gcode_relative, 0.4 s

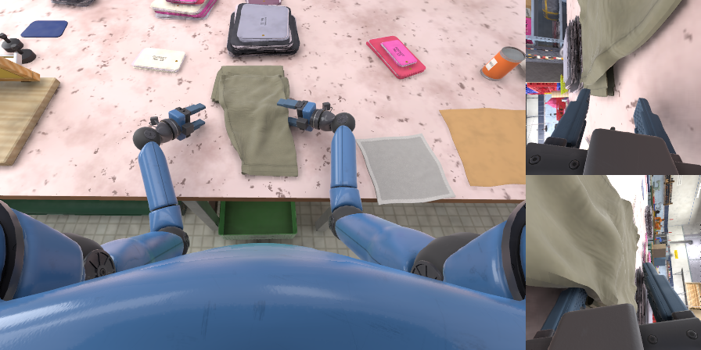R 654 -76 61, 50 82 -28, 15 24 96, 70. L 640 231 58, 76 -52 -38, -31 21 -93, 55. Base. Head 0 64. Camera 92 0 680, 43 0 -90, 0 -100 0

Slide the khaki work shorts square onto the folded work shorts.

T1 G91 G1 X1.8 Y0.7 Z16.6 A1.5 B-1.2 C-4.7 S70.2
